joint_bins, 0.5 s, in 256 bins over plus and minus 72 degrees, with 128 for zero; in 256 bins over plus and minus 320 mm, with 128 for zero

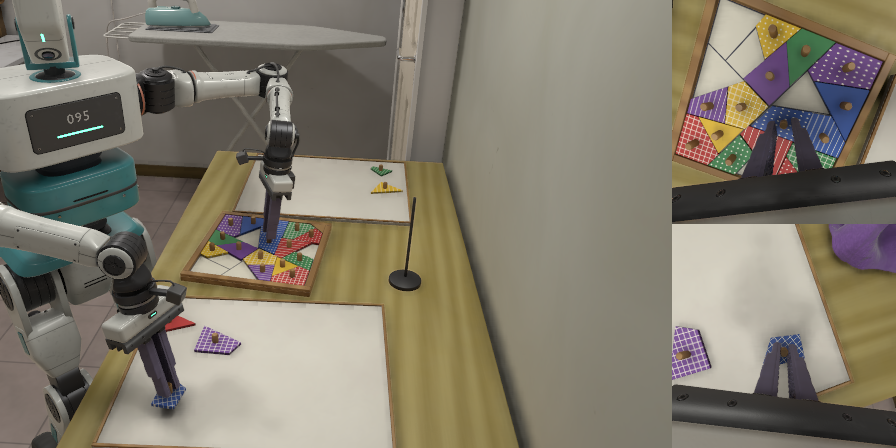R joints 91 18 -104 58 -87 68 25, 649 -130 52, 21 6 -97, 26 -97 0, 12. L joints 82 77 -89 117 92 -83 104, 366 336 53, -5 -11 -99, -91 42 0, 24. Torso joints 378. Base. Camera 1366 -478 832, -59 63 -51, 71 70 4

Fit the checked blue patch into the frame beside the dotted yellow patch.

136 129 127 153 129 128 132 0 131 148 132 126 125 120 105 48 128 128 128 128
